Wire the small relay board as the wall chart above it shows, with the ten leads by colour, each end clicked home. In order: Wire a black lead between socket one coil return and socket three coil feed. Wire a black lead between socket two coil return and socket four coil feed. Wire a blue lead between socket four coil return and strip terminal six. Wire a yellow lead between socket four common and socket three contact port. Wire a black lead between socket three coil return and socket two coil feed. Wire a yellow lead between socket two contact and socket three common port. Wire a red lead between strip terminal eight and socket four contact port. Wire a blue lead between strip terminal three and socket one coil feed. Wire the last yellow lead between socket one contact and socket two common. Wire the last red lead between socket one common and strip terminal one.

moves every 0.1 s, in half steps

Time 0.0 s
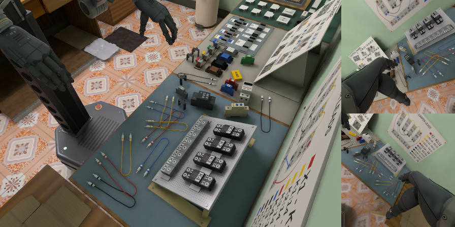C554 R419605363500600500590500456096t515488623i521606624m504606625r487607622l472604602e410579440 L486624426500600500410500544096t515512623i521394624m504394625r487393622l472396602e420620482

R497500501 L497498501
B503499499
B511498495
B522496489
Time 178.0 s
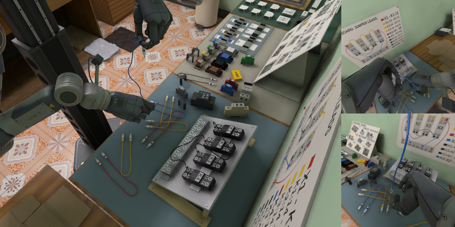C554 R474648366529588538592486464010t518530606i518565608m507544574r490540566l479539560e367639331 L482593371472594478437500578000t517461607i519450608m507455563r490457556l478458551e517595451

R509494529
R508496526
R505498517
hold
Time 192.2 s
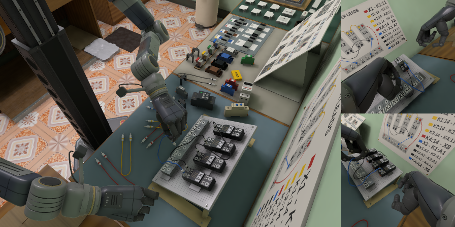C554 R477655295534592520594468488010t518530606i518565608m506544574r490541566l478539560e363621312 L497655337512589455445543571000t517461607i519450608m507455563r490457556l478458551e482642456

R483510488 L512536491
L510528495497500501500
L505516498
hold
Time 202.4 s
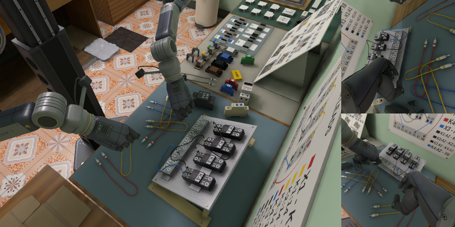C554 R461652343513593533593500464010t518530606i518565608m506544574r490541566l478539560e355625319 L506671374525597503486500599006t518468607i518438608m507457574r490460566l479461560e506615475

L500550500
L498552499e489518496
L498546499
L498536499
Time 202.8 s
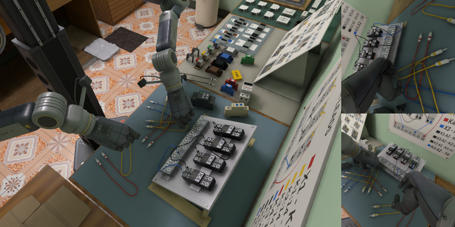C554 R461652343513593533593500464010t518530606i518565608m506544574r490541566l478539560e355625319 L506681373524597503486500599006t518468607i518438608m507457574r490460566l479461560e503620474

L500524500
L499518502
L497514501
L497512501
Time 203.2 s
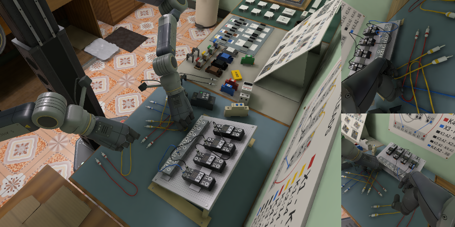C554 R461652343513593533593500464010t518530606i518565608m506544574r490541566l478539560e355625319 L506685373525597503486500599006t518469607i518438608m507457574r490460566l479461560e501622474

L499508502
hold
Li500499501
Lt500496500i500503501
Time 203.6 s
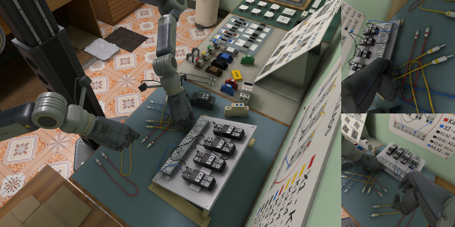C554 R461652343513593533593500464010t518530606i518565608m506544574r490541566l478539560e355625319 L506685373525597503486501599006t518468606i518438607m507457574r490460566l479461560e501622474

Lt500495500i500504501
hold
Li500504501
Li500504501
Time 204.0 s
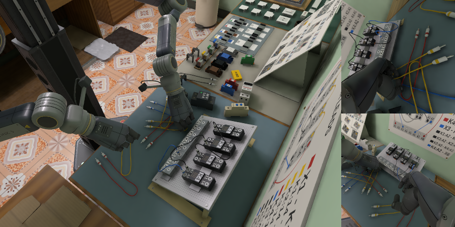C554 R461652343513593533593500464010t518530606i518565608m506544574r490541566l478539560e355625319 L506685373525597503486501599000t517464606i518442607m507457574r490460566l479461560e501622474

Lt500499500i500504501
Lt500498500i500504500
Lt500497500i500504500
Li500504500
Lt500497500i500504500
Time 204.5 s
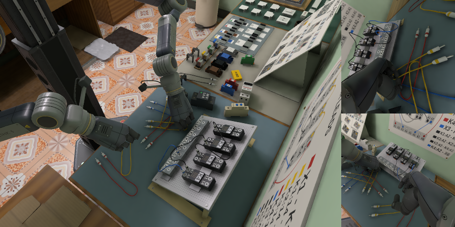C554 R461652343513593533593500464010t518530606i518565608m506544574r490541566l478539560e355625319 L506685373525597503486501599000t517461606i519446607m507457574r490460566l479461560e501622474

Lt500496500
Li500504500
Lt500496500
Lt500496500i500500501
Lt500495499i500499500
Lt500498498i500502499
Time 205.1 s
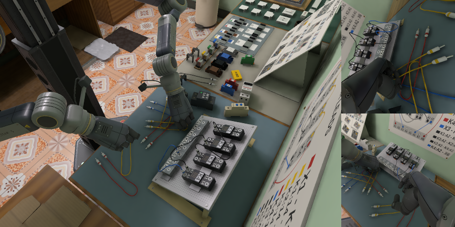C554 R461652343513593533593500464010t518530606i518565608m506544574r490541566l478539560e355625319 L506685373525597503486501599000t517458607i519446608m507457574r490460566l479461560e501622474

Lt501497497i501505498m500500497r500500497l500500498
Ll501500497
Lm500500497r500500497
Lm500500497r500500497l501499497
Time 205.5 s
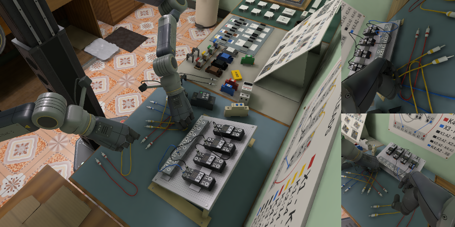C554 R461652343513593533593500464010t518530606i518565608m506544574r490541566l478539560e355625319 L506685373525597503486501599000t518459606i519448607m507457571r490460563l479461557e501622474

Lm500500497r500500497
Lm500500497l500500498
Lm500500497r500500497l500500498
L499502504m500500497r500499498l500500498
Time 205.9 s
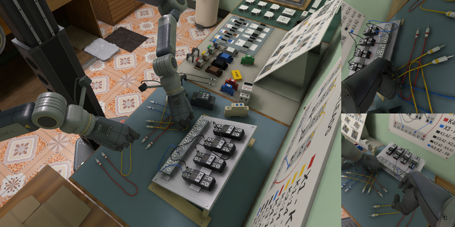C554 R461652343513593533593500464010t518530606i518565608m506544574r490541566l478539560e355625319 L506685373525597503486501599000t518459606i519448607m507457567r491460560l479460554e501622474

L499494504l500499498
L499484504m500499498r499499499
L499472502i500502499r499499499l500499499
L500464500t500498499i500501500m500499500
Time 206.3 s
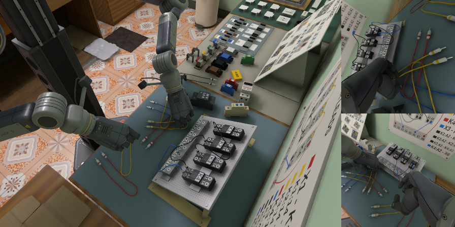C554 R461652343513593533593500464010t518530606i518565608m506544574r490541566l478539560e355625319 L506681373525597503486500599000t518459606i519449607m507456565r490459558l479459553e502621474

L497448497499498502500m500500502r500499501l500500501
L496432492498494506500e522474491
L497420484496490511500r500500502l500501502e524472485
L497414480495486515500m500500501e522476480
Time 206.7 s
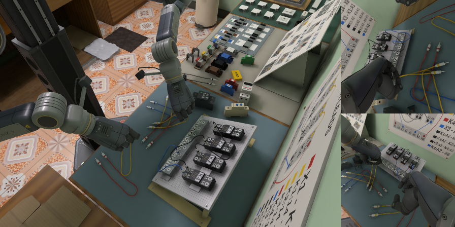C554 R461652343513593533593500464010t518530606i518565608m506544574r490541566l478539560e355625319 L506666371519598502480502598000t518460606i519449607m507456567r490458560l478460554e506616473

L495412479492484516500e518476479
L497412480492484516500
L499410485493484519500
L498404489493484519500m500500501
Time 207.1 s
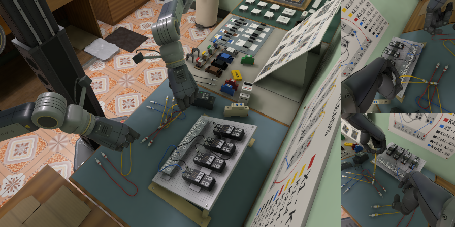C554 R461652343513593533593500464010t518530606i518565608m506544574r490541566l478539560e355625319 L505647366505600498468503595000t518460606i519449607m507456567r490459560l478460554e510611469

L498398493491484518500e521466484
L495396496491482520500e520462486
L481398500490480522500e517466483
L460408498490480522500e515472476
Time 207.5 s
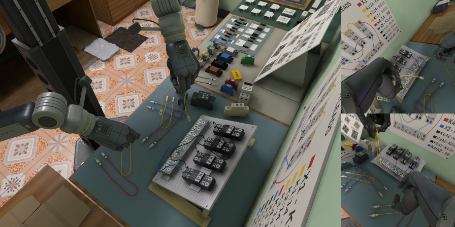C554 R461652343513593533593500464010t518530606i518565608m506544574r490541566l478539560e355625319 L501625365491599490454504589000t518460606i519449607m507456568r490459560l478460554e514604465

L436428496490480522500e512482468
L419448494492482523500i500502499e507490458
L417466493493484519500e504496455
L424478494495486515500e505494457
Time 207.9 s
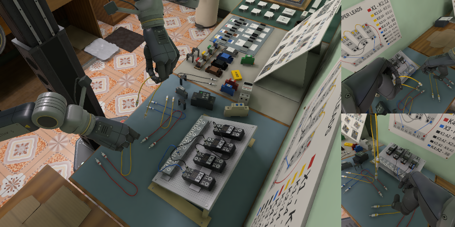C554 R461652343513593533593500464010t518530606i518565608m506544574r490541566l478539560e355625319 L484614363478596482443502582000t518460606i519449607m507456568r490459560l478460554e516601457

L437484497495488513500e501496462
L450486497496490511500
L465490498497494508500
L478494501497498503500
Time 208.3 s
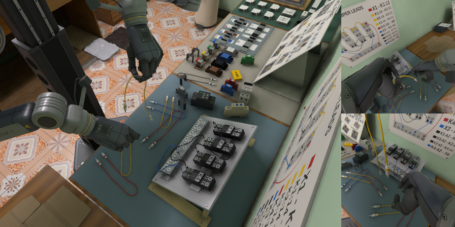C554 R461652343513593533593500464010t518530606i518565608m506544574r490541566l478539560e355625319 L475612362473594478438500578000t518460606i519449607m507456568r490459560l478460554e516600449

L489496502
L495498502499500502500
L499500502
hold
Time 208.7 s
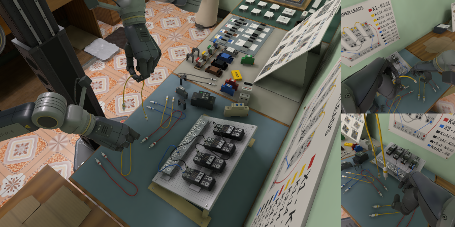C554 R461652343513593533593500464010t518530606i518565608m506544574r490541566l478539560e355625319 L474612362472593477438500578000t518460606i519449607m507456568r490459560l478460554e516600449

hold
hold
hold
hold
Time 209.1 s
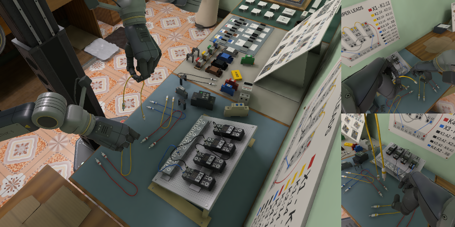C554 R461652343513593533593500464010t518530606i518565608m506544574r490541566l478539560e355625319 L474612362472593477438500578000t518460606i519449607m507456568r490459560l478460554e516600449

hold
hold
hold
hold
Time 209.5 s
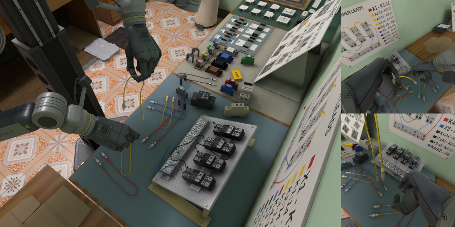C554 R461652343513593533593500464010t518530606i518565608m506544574r490541566l478539560e355625319 L474612362472593477438500578000t518460606i519449607m507456568r490459560l478460554e516600449

hold
hold
hold
hold
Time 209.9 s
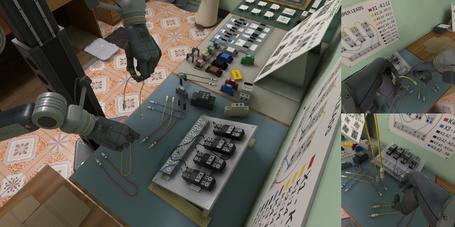C554 R461652343513593533593500464010t518530606i518565608m506544574r490541566l478539560e355625319 L474612362472593477438500578000t518460606i519449607m507456568r490459560l478460554e516600449

hold
hold
R498476510496508505500
R495452519494514511500
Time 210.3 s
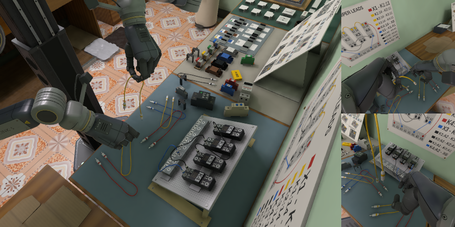C554 R461649344512594531592502460010t518530606i518565608m506544574r490541566l478539560e357625318 L474612362472593478438500578000t518460606i519449607m507456568r490459560l478460554e516600449

R497428526490520516500e587478448
R495418530489524519500e622458434
R497420531489524519500
R500432530490520516500
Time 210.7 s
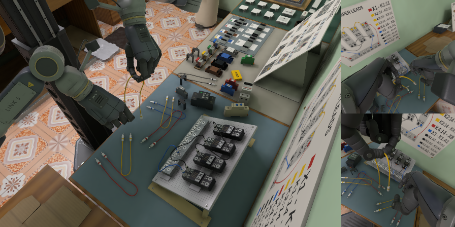C554 R460633349504597523583509445010t518530606i518565608m506544574r490541566l478539560e380618307 L474612362472593478438500578000t518460606i519449607m507456568r490459560l478460554e516601449

R504456529494512511500
R509480529496506505500e566460488
R514496526e543458486
R515502524e532472493
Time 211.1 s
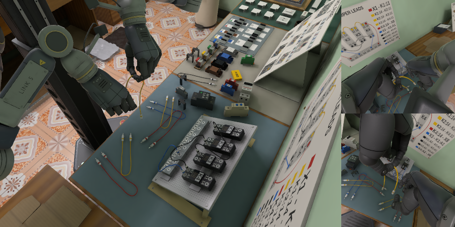C554 R463629355502598520580510441010t518530606i518565608m506544574r490541566l478539560e396609303 L474612362472593477438500578000t518460606i519449607m507456568r490459560l478460554e516600449

R507504515
hold
R499500502
hold
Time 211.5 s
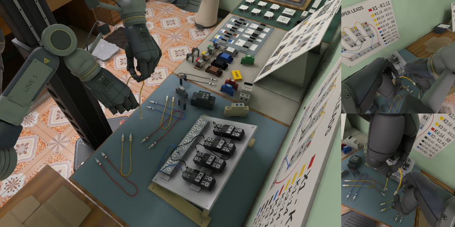C554 R463629356502598520580510441010t518530606i518565608m506544574r490541566l478539560e399607303 L474612362472593477438500578000t518460606i519449607m507456568r490459560l478460554e516600449

hold
R501502504
R504502508
hold
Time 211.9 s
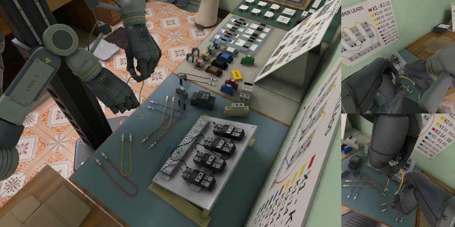C554 R464630357502598520580511441010t518530606i518565608m506544574r490541566l478539560e399608304 L474612362472593477438500578000t518460606i519449607m507456568r490459560l478460554e516600449

R499500502
hold
hold
R499502502
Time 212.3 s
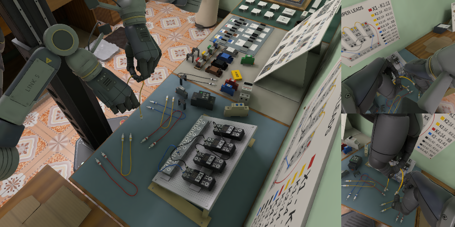C554 R464630357502598520580510441010t518530606i518565608m506544574r490541566l478539560e400608304 L474612362472593477438500578000t518460606i519449607m507456568r490459560l478460554e516600449

R501504503t500503500i501496500
Rt500504500i501495500
hold
Rt500503500i500495500
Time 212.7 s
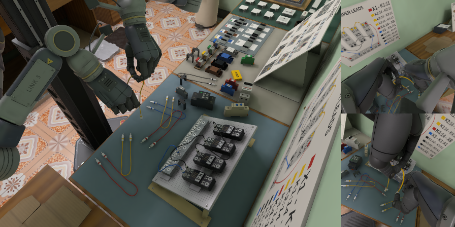C554 R464630357502598520580511441004t518533606i518560608m506544574r490541566l478539560e400608304 L474612362472593477438500578000t518460606i519449607m507456568r490459560l478460554e516600449

Ri500495500
Rt500502500i500495500
Rt500502500i501495500
Rt500503500i501495500
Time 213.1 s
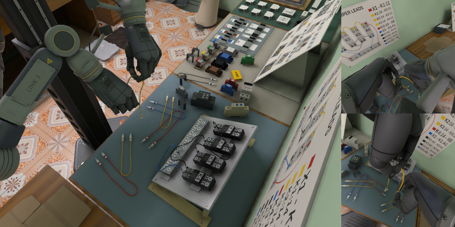C554 R464630357502598520580511441000t518536606i519555608m506544574r490541566l478539560e400608304 L474612362472593477438500578000t518460606i519449607m507456568r490459560l478460554e516600449

Ri501495500
Rt500503500i501495499
Rt500503500i501495499
Rt499504500
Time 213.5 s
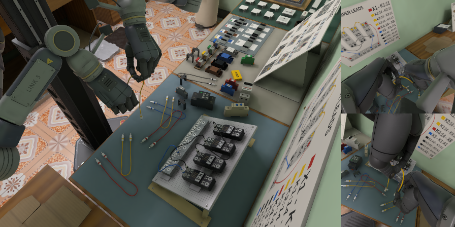C554 R464630357502598520580510441000t518537607i520551609m506544574r490541566l478539560e400608304 L474612362472593477438500578000t518460606i519449607m507456568r490459560l478460554e516600449

Rt500501499i500499499
Rt500505497i500495496m500500499r500500499l500500499
Rt500506496i500494495m500500497r500500497l501500497
Rt500505497i501494496
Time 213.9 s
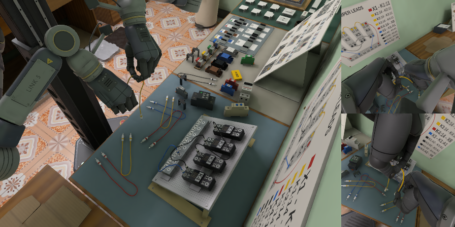C554 R464630357502598520580510441000t518538607i519551608m507544573r490541564l479539558e400608304 L474612362472593477438500578000t518460606i519449607m507456568r490459560l478460554e516600449

Rt500506497m500500497r500500497
Rt500505498m500500497r500500497l501500497
Rm500500497
R499496502i500495497m500500497r500500497 L497496501
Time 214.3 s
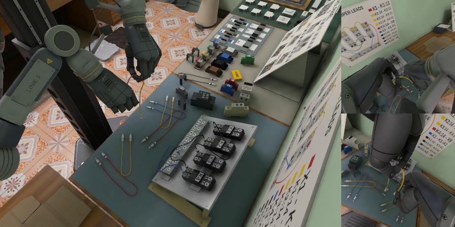C554 R464630357502598520580511441000t518538607i520551608m507544569r490540560l479539555e400608304 L474612362472593477438500578000t518460606i519449607m507456568r490459560l478460554e516600449

R501480503503496499500m500500497r500501498l500501498 L501482504495498502500
R508460503504492495500m500500497 L504464508488498509500
R513440505506488489500r500501499 L509444512482496515500
R516424508507486488500m500501498r500501499l500501499e510472491 L510430514479496518500e501504528
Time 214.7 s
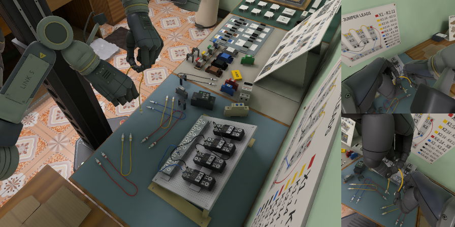C554 R467620357505597524584508447000t518538607i519551608m507544566r490541559l479540553e401606303 L475602363466588468436503576000t518460606i519449607m507456568r490459560l478460554e515602451

R517416506507484488500e512468490 L510424514477496517500e499502527
R517416506507482488500e511472493 L510424514477496517500e500506519
R515426505509484488500e510478495 L509432512479496518500e496510516
R513436505508488490500e510480497 L507442509481496517500e498508512
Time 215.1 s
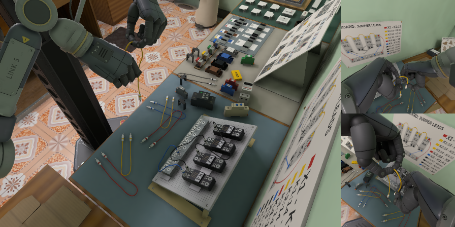C554 R471603359511595530591503458000t518538607i519551608m507545565r490542558l479541553e404599301 L477586365456577453433507574000t518460606i519449607m507456568r490459560l478460554e515602456

R511448504505490491500 L505452508485498512500
R508460503503492492500 L504462508488498509500
R504472501502494494500 L502474505491498507500
R502482501503496497500 L501484503494500504500
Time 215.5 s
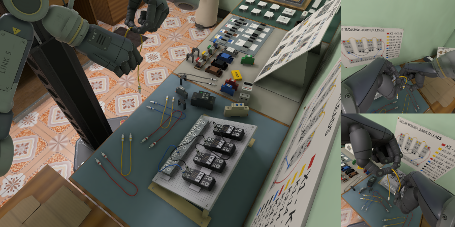C554 R473595359513594533593500463000t518538607i519551608m507545565r490542558l479541553e406596301 L478579366452569446431508572000t518460606i519449607m507456568r490459560l478460554e515603457

R501490503
R499496502 L497498501
hold
hold
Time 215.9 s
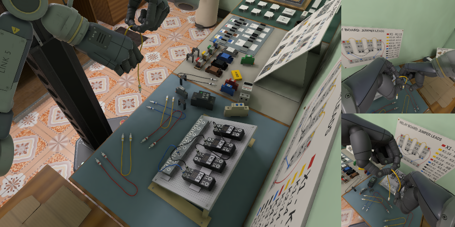C554 R473595359513593533593500463000t518538607i519551608m507545565r490542558l479541553e406596301 L478578366452569446431509572000t518460606i519449607m507456568r490459560l478460554e515603457

hold
hold
L496500501
hold
hold
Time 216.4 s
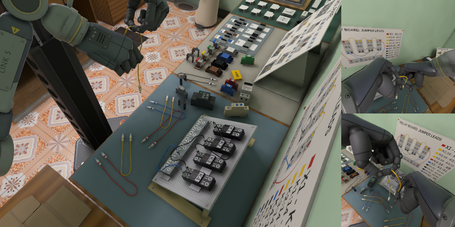C554 R473595359513593533593500463000t518538607i519551608m507545565r490542558l479541553e406596301 L478579366452569446431509572000t518460606i519449607m507456568r490459560l478460554e515603457

hold
Lt500499499i500500499r500500501l501500501
Lt500504499i499495500m499500502r500500502l501500502
Lt500509501i499489500m499501504r500501505l501501503
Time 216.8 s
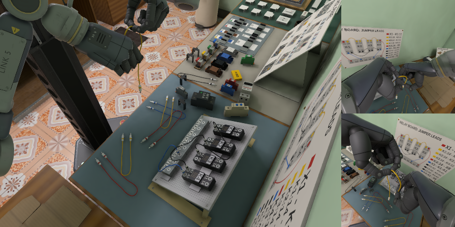C554 R473595359513593533593500463000t518538607i519551608m507545565r490542558l479541553e406596301 L478579366452569446431509572000t517461606i519446607m506456569r490459562l479460556e515603457

Lt500511501i498488501m500501504r500501505l501502503
Lm500501504r500501503l500501503
Lt500504500m500500502r500500502
Li500499500m500500502
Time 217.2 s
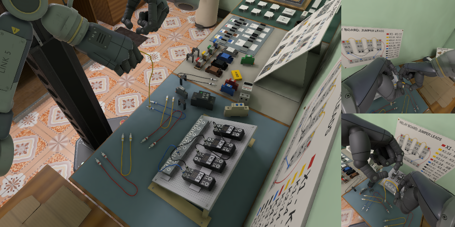C554 R473595359513593533593500463000t518538607i519551608m507545565r490542558l479541553e406596301 L478579366452569446431509572010t517471607i517435608m506457573r490460566l479462559e515603457

hold
L506500513
L520504533503500497500
L533518550509500493500
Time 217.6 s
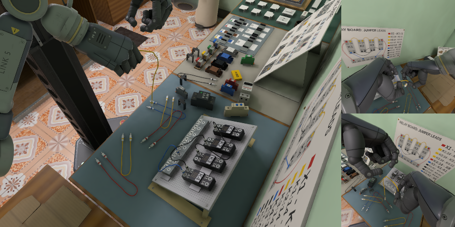C554 R473595359513593534593500463000t518538607i519551608m507545565r490542558l479541553e406596301 L481580370453571447431508572010t517471607i518435608m506457574r490460566l479461559e514604460

L542536560512502491500
L536558553512504490500e470544559
L522580533512504490500e461554548
L512596519514502490500e454562534
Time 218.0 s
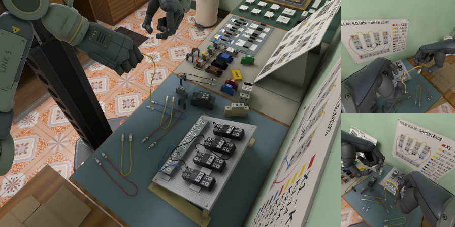C554 R473595359513593533593500463000t518538607i519551608m507545565r490542558l479541553e406596301 L488595380457578455434506574010t517471607i518435608m506457574r490460566l479461559e508614472

L508600513514502490500e447564528
L507600511512502490500e444562526
L506598513512502490500e438558524
L508598513512502490500e434554523
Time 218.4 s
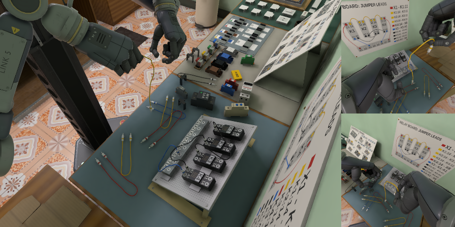C554 R473595359513593534593500463000t518538607i519551608m507545565r490542558l479541553e406596301 L490617383462585464435504576010t517471607i518435608m506457574r490460566l479461559e495628478

L508598513512502490500e430550522
L508600513512502490500e427544520
L508600513513502488500e426538518
L506594513512502490500e433532514
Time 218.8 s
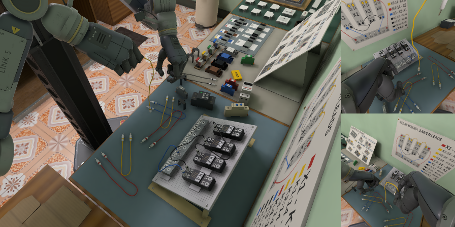C554 R473595359513593533593500463000t518538607i519551608m507545565r490542558l479541553e406596301 L493639386468591472437502578010t517471607i518435608m506457574r490460566l479461559e478638482

L505580510510500491500e445522510
L504562508509500493500
L502542507
L501524504503500497500
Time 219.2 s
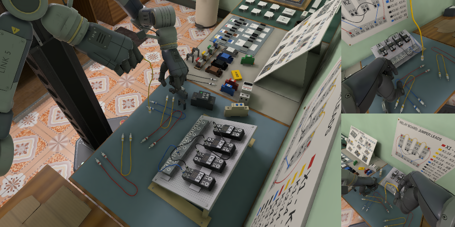C554 R473595359513593533593500463000t518538607i519551608m507545565r490542558l479541553e406596301 L494652387472593477437500578010t517471607i518435608m506457574r490460566l479461559e469641484

hold
hold
hold
hold
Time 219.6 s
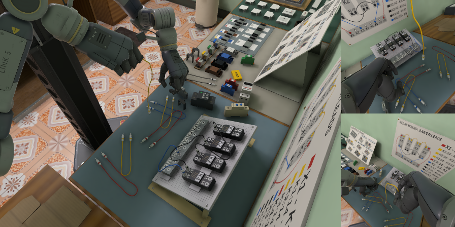C554 R473595359513593533593500463000t518538607i519551608m507545565r490542558l479541553e406596301 L494652387473594478437500578010t517471607i518435608m506457574r490460566l479461559e468642485

hold
L501498503
hold
hold
L497500501
